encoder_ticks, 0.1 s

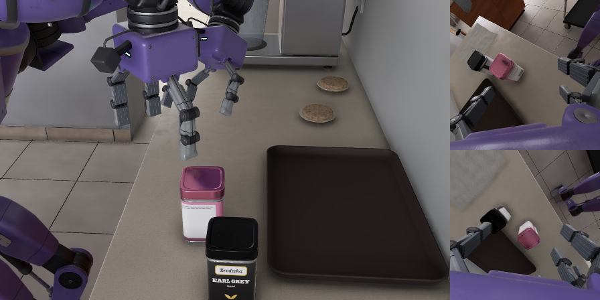R joints 23 132 21 106 131 -88 -7, 478 -301 246, -1 0 -100, -63 78 0, 128. L joints 121 64 -74 104 -48 63 -75, 510 -73 170, -25 -62 -74, -74 61 -26, 128. Torso joints 377. Camera 592 -901 594, -3 85 -52, 100 4 0
2313,3554,2287,3252,3535,1049,1973,128,3420,2775,1204,3231,1504,2766,1199,128,377

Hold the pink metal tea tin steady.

2267,3572,2323,3251,3538,1075,1885,128,3376,2782,1209,3247,1518,2687,1232,128,377
